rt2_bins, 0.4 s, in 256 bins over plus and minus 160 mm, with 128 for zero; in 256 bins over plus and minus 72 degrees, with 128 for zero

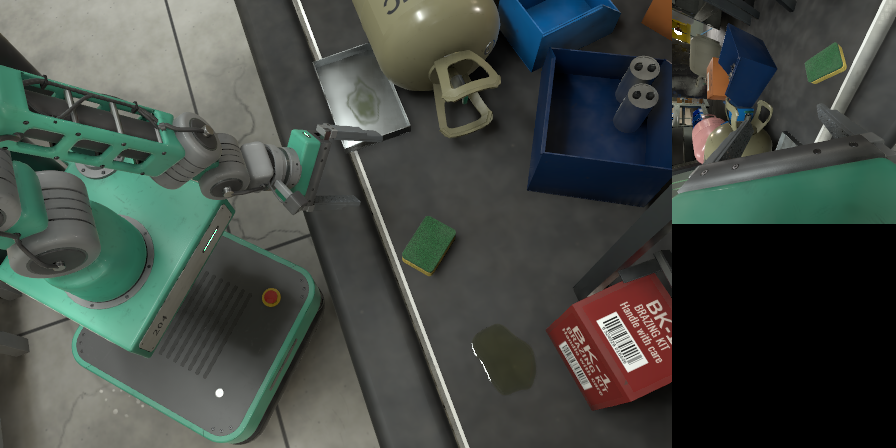R 365 325 179, 54 55 -64, -3 -75 -66, 110. Camera 630 -42 1120, -26 26 -93, 88 45 -12

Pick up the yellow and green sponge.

0 174 100 92 72 105 119 0
